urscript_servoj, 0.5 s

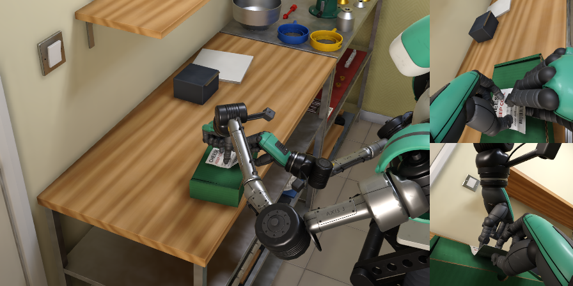R joints 25 21 -63 110 -70 -65 96, 513 11 928, 88 11 -46, 48 -16 86, 6, tips 16 31 124, 17 61 125, 6 44 66, -10 42 58, -22 41 53. L joints 64 28 -55 93 61 -70 0, 551 18 918, -1 1 -100, -63 78 1, 19, tips 15 -23 125, 15 -71 126, 7 -43 74, -10 -40 66, -21 -39 60. Torso joints 249. Base. Camera 60 1159 1863, 33 -73 -59, -90 -43 2
servoj([0.4357, 0.3717, -1.0924, 1.9150, -1.2151, -1.1371, 1.6796]) # right
rq_move(239) # right
set_thumb([0.016, 0.031, 0.124]) # right
set_index([0.017, 0.061, 0.125]) # right
set_middle([0.006, 0.044, 0.066]) # right
set_ring([-0.010, 0.042, 0.058]) # right
set_little([-0.022, 0.041, 0.053]) # right
servoj([1.1092, 0.4954, -0.9628, 1.6191, 1.0593, -1.2243, 0.0014]) # left
rq_move(206) # left
set_thumb([0.015, -0.023, 0.125]) # left
set_index([0.015, -0.071, 0.126]) # left
set_middle([0.007, -0.043, 0.074]) # left
set_ring([-0.010, -0.040, 0.066]) # left
set_little([-0.021, -0.039, 0.060]) # left
set_torso([0.249])
set_base([0.000, 0.000, 0.0000])

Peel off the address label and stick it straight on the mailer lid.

servoj([0.4192, 0.3836, -1.0956, 1.9448, -1.2214, -1.1468, 1.6691]) # right
rq_move(228) # right
set_thumb([0.015, 0.029, 0.124]) # right
set_index([0.016, 0.062, 0.125]) # right
set_middle([0.006, 0.045, 0.072]) # right
set_ring([-0.010, 0.040, 0.066]) # right
set_little([-0.021, 0.039, 0.058]) # right
servoj([1.0912, 0.4956, -0.9689, 1.6127, 1.0492, -1.2039, -0.0059]) # left
set_thumb([0.015, -0.024, 0.125]) # left
set_index([0.015, -0.071, 0.125]) # left
set_middle([0.006, -0.043, 0.075]) # left
set_base([0.000, 0.000, 0.0001])
